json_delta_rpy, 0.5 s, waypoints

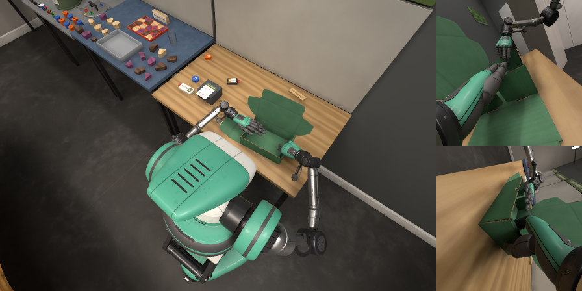R 544 -127 43, 51 8 -86, -2 100 8, 16, tips 15 42 123, 23 73 125, 6 71 124, -10 43 56, -22 42 51. L 528 108 12, -10 -50 -86, -13 86 -49, 28, tips 49 -106 75, 27 -143 97, 4 -153 102, -18 -144 98, -40 -122 86. Base. Camera -95 -187 1124, 37 31 -88, 59 -80 -4

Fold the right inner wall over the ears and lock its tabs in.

{"right": {"position": {"x": 2.3, "y": 1.1, "z": -20.8}, "rotation": {"roll": 0.7, "pitch": 0.0, "yaw": -0.5}, "grip": 0.01, "thumb": {"thumb_x": 0.6, "thumb_y": 8.3, "thumb_z": -3.0}, "index": {"index_x": 0.0, "index_y": -0.2, "index_z": 0.0}, "middle": {"middle_x": -0.5, "middle_y": -0.9, "middle_z": -0.6}, "ring": {"ring_x": -0.2, "ring_y": -0.3, "ring_z": -0.1}, "little": {"little_x": 0.8, "little_y": -0.8, "little_z": 0.7}}, "left": {"position": {"x": -0.1, "y": -0.2, "z": -3.3}, "rotation": {"roll": 0.0, "pitch": 0.3, "yaw": -0.1}, "thumb": {"thumb_x": -0.1, "thumb_y": -1.0, "thumb_z": 0.0}, "index": {"index_x": 0.1, "index_y": -0.1, "index_z": -0.1}, "middle": {"middle_x": 0.0, "middle_y": -0.8, "middle_z": -0.2}, "ring": {"ring_x": -0.1, "ring_y": 0.0, "ring_z": 0.0}, "little": {"little_x": -0.2, "little_y": -0.7, "little_z": -0.8}}}
